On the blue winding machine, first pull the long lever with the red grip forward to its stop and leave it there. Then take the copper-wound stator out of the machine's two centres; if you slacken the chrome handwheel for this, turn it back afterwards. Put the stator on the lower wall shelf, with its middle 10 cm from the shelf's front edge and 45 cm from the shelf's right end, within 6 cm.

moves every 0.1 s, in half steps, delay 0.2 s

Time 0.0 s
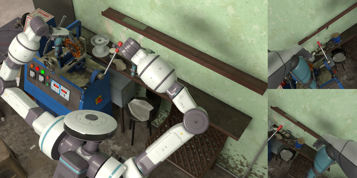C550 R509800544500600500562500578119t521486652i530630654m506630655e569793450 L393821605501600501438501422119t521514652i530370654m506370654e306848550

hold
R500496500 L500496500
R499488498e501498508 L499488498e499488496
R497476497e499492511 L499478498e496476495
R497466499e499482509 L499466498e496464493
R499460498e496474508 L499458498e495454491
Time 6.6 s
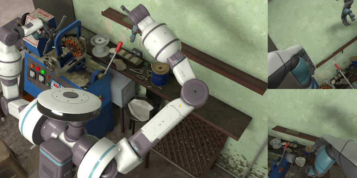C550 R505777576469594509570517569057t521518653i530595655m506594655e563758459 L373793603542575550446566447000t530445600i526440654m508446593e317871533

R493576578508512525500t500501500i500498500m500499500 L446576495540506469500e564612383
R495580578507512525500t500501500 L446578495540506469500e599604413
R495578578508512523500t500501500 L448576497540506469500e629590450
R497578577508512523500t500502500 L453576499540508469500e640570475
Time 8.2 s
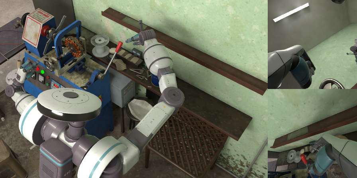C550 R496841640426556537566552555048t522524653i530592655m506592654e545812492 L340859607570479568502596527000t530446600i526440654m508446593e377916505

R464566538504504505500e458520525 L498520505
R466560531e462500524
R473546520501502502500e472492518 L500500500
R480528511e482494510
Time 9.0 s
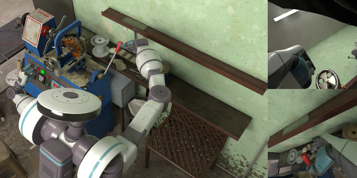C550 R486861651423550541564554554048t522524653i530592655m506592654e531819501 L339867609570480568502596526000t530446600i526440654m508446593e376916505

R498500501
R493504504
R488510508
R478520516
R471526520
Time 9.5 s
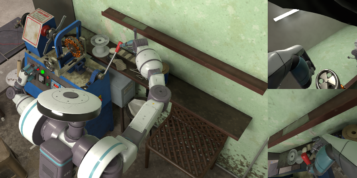C550 R485862652424550541564554554048t522524653i530592655m506592654e530819501 L339867609570480568502596526000t530446600i526440654m508446593e376916505

R464530523
R466530524500502500500
R465528522
R467526522
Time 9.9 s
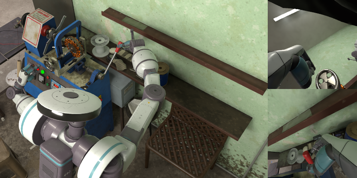C550 R479867656423550540564555554048t522524653i530592655m506592654e519822506 L339867609570480568502596526000t530446600i526440654m508446593e376916505

R474520517
R485514512
R493506504
R498502501
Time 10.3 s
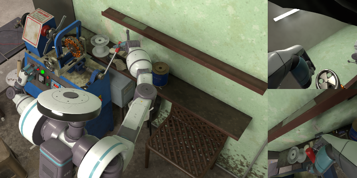C550 R473872660423550541564555554048t522524653i530592655m506592654e512824508 L339867609570480568502596526000t530446600i526440654m508446593e376916505

R500500500
Rt500501500i500498500m500499500
Rt500505500i500495500m500495500
Rt500508500i500492500m500492500
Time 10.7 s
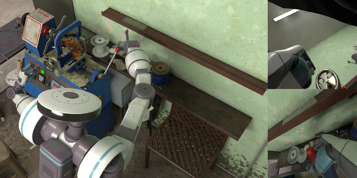C550 R472873661424550541564554554048t522524653i530592655m506592654e510824509 L339867609570480568502596526000t530446600i526440654m508446593e376916505

Rt500510500i500490500m500490500
Rt500511500m500490500
Rt500503500i500494500m500495500
Rt500503500i500500499m500501500
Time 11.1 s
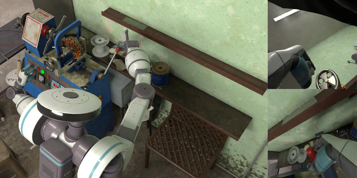C550 R472873661424550541564554554033t522531653i530584655m506584655e510824509 L339867609570480568502596526000t530446600i526440654m508446593e376916505

Rt500500499i500498499m500498499
Rt500507498i500494498m500495498 L499500498
Rt501514496i500488497m500492497
Rt502522493i500483495m500489496
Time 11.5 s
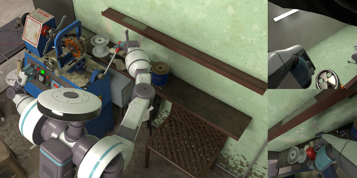C550 R472873661424550541565554554025t522537653i530582654m506583655e510824509 L339867609570480568502596526000t530446600i526440654m508446593e376916505

hold
R499496496t502518494
R495490491504498499500t501516495i499487496m501491497
R488480483508496497500t501515495
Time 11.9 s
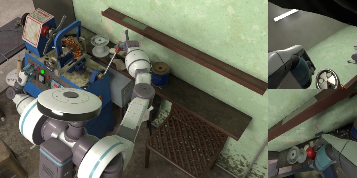C550 R472873661424550541564554554017t522542651i530578654m505580654e510824509 L339867609570480568502596526000t530446600i526440654m508446593e376916505

R476464468516490497500i499488496m501492497
R465452453521486495500t501514496
R459448442523482494500i500489497
R453450438523480494500t502513496
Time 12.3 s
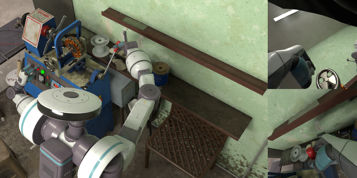C550 R468867656423549541563546563017t522542652i530578654m506581654e522823504 L339867609571480568502596526000t530446600i526440654m508446593e376916505

R452458434523480492500i500491498m500492498
R451462432523480492500t502513496
R451468430523478492500t502512496i499494498m500492498
R450474428523478492500t502510497i499495499
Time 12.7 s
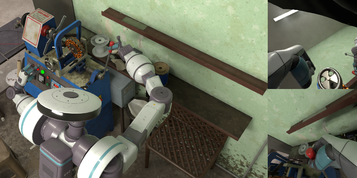C550 R458859643421547539556530577017t521541652i530575654m506582655e535820497 L339867609571480568502596526000t530446600i526440654m508446593e376916505

R449480426520478491500t502509497i500497498m500492497 L504500499
R449484426520478491500i500497499m500491497 L509504501
R449492426520478491500t501508498i500498499 L518508502
R452498428518478490500t502510497i500497499m500489496 L523510505
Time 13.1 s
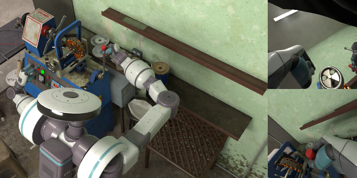C550 R448855631420548536547515587018t522541652i530575653m506583655e541822493 L340867610571480568502596526000t530446600i526440654m508446593e376916505

R460502438514482491500i500496499e519510483 L525512506
R469504452511486494500t502512496 L524512509
R476504462509488495500m501487496 L523508511
R481504469505490496500t502513496 L522504514
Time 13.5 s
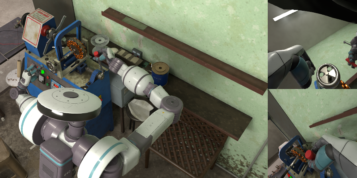C550 R438856619420551532537500593020t522540652i530575653m506585655e546827489 L344870611570480568502596526000t530446600i526440654m508446593e379917505

R487502475504492499500 L520502514
R492500482502494499500 L516500516
R495500487t503511497 L511498513
Rt503508498i499494498 L507498508
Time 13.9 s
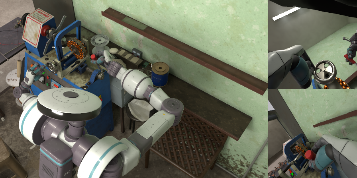C550 R434857614420552530531493595019t521543651i530576654m507587656e547830487 L349871615571480568502596526000t530446600i526440654m508446593e382916506

Rt503506498m499485495 L510498509
Rt503504499m499485495 L510498509499500503500
R504500492i500494498 Li500499500
L510498509498500501500
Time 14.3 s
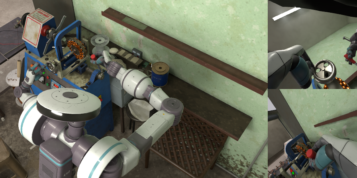C550 R434857614419552529530493595016t522546651i529576654m506588657e547829487 L349871615571480568502596527000t530446600i526441654m508446593e382916507

Rt502504499
Rt501503499i500496499m500488496 Li499498501
R506500494496502501500t500501500i500498500m500495499 L509498508
R508498497t500499500i499500500m500499500 L508502506
R508498499496502501500i500500499m500500499 L512542504i500499500
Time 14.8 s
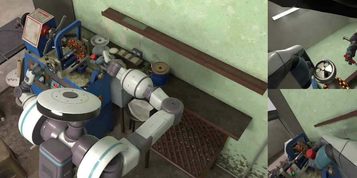C550 R433857613419552529530493595017t522545651i530576654m506588657e547829487 L349871615571480568502596526000t530446600i526441653m508446593e381916507

R508500499t500499500i500500499m500500499 L516586499
Rt500499500i500500499 L537586483i500501500
Rt500497500i500502500m500501500 L553550463
Rt500490501i500507500m500503499 L565508455i500501500
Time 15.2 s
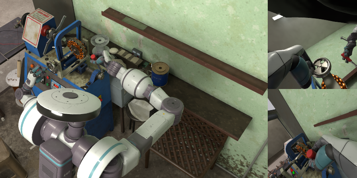C550 R434857613419552528530495595021t522544651i530579654m506591657e547828488 L350880615571480568502596526000t530446600i526439654m508446593e382917506

Rt500485502i500512501m500505498 L565476455i500503499
Rt500486501i500512500m500503497 L548446469i500503499
R504500501t500491501i500506501m500501498 L533430485
R508494499i500501500m500498499 L506422506i500503499
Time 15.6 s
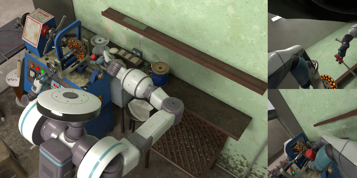C550 R434857613419552528530495595035t522535652i530586654m506594656e547828487 L361883606570480568502597526000t530445600i525436655m508446593e392920496

R518486496m500496500 L481426525
R531478492t500499500i500499500 L460448543i500499500
R542470486500502500500m500497500 L447476554i500498501
R552472474500504500500 L447510554i500498501
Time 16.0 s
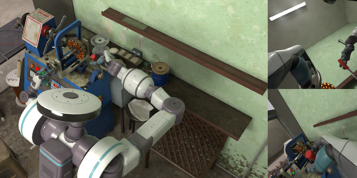C550 R437854612419552529531495595046t522526653i530591654m506593654e550826485 L360867606571481568501597526000t530446600i526444652m508446593e391919500

R559480463500506500500e550488453 L450540547i500499500
R565492448500508500500 L469566532i500502499
R570500438500512500500 L493580515i500504499
R577510429498514501500 L523580494i502512496
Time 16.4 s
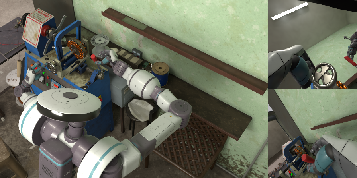C550 R448849605421552532535495594045t522525653i530591655m506591654e560824476 L349870615571480567502596527000t530445600i525433656m508446593e381915508

R582512425498514501500e556532411 L547564476i502510497
R583510423500514500500e554524405 L563536462
R584508425500514500500e550518405 L571508454i501505498
R585502427500514500500e547510403 L564472459i500502499
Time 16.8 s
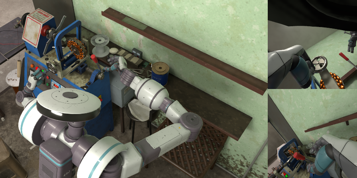C550 R464850590425552540545495589045t522525653i530591655m506591654e572832457 L352885611571480568502596526000t530445600i526442653m508446593e386918501

R583502427498514501500e544504400 L552448467
R583500427498512501500e542498399 L532430487i501505498
R586496430500512500500e538492396 L506420506i500501500
R588500430500512500500e533490393 L479430526
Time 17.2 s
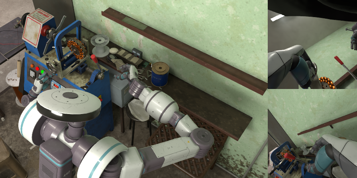C550 R482850574429552549554495584045t522525653i530591655m506591654e581834436 L363878603571481568501597525000t530445600i527446651m508446593e395920494

R586496430500512500500e528486391 L458446544i499497502
R584498431498514501500e524484390 L445480555i499496502
R584496431498514501500e517480390 L443508556i499496501
R586498430500512500500e512478388 L452542546i499498500
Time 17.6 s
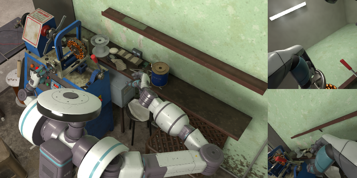C550 R500849559435551555562495578045t522525653i530591655m506591654e587831413 L357866608571481568501597526000t530446600i526443653m508446593e387918502

R586498430500512500500e507476385 L467566534
R586498430498512501500e502474387 L494582515i500504499
R586494430498514501500e497470387 L520580495
R586498430500514500500e491470389 L547564476i501507498
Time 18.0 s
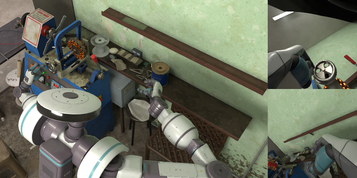C550 R516848546440551561569495572045t522525653i530591655m506591654e589828394 L348873615571480567502596527000t530445600i524430656m508446593e381915508

R588496430500512500500 L563538462
R585496428500512500500 L567506454i501507498
R585496427500514500500 L562476453i500504499
R584496429498514501500 L548446467i501505498
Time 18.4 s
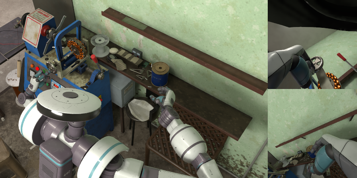C550 R537847529447551567576495564045t522525653i530591655m506591654e586820365 L356886609571480568502596526000t530445600i525437655m508446593e389919498

R586494430498512501500 L532430483i501508497
R587496432500512500500 L503422508
R586496430500514500500 L479426524
R584496431500514500500 L455448543
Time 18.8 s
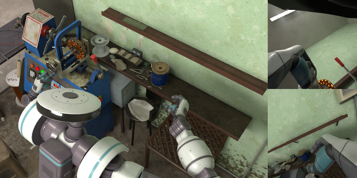C550 R555846513453551572582495557045t522525653i530591655m506591654e579813344 L363874602571481568501597525000t530447600i526443653m508446593e395920495

R584496431500514500500 L442476554
R582498432498514501500 L440514552i500502499
R583494434498514501500 L449542547
R583496434500514500500e460478446 L469566532i500501500
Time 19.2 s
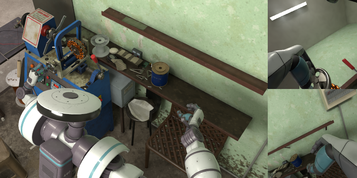C550 R574845498461551577588495548045t522525653i530591655m506591654e570805328 L353866610571481567501596526000t530447600i526442653m508446593e385917505

R578496437500512500500 L490578514
R562496451500510500500 L520578491i500501500
R540500469 L542564475i500502499
R521502487 L545538472
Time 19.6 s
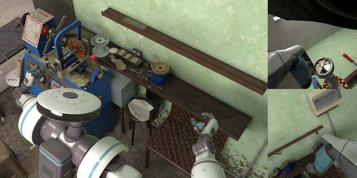C550 R590843484468551580592495539045t522525653i530591655m506591654e562800318 L347879614571480568502596527000t530446600i526441654m508446593e381916506

R509502497500502500500 L536512475
L511498477i501505498
L483490476
L462472481i500499501
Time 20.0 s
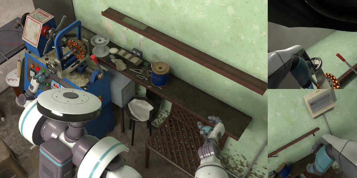C550 R595843481470551581593495537045t522525653i530591655m506591654e561800317 L355885608571481568502597526000t530445600i526442653m508446593e387919499

L451454493i499497502
L449444505
L451442511
L462452511
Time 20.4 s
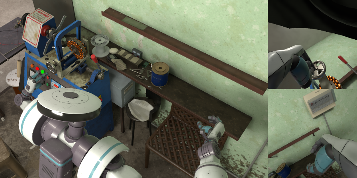C550 R594843481470551581593495537045t522525653i530591655m506591654e561800317 L348880606571481568501597526000t530445600i526441653m508446593e383919499

L473466507
L486482503
hold
L500500500
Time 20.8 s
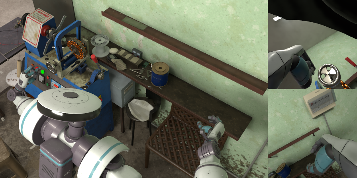C550 R594843481470551581593495537045t522525653i530591655m506591654e561800317 L340870608571481568501597526000t530445600i526440654m508446593e376917504

R500500500
L501502502
L511502507
L524504515
L536506524
